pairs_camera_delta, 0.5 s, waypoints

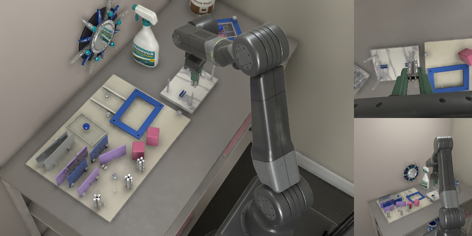R 66 -147 1596, -7 55 84, -54 68 -49, 19. Base. Camera 1445, 8 -55 -83

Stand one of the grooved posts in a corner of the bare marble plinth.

position x=-4 y=+26 z=+39 grip=-18
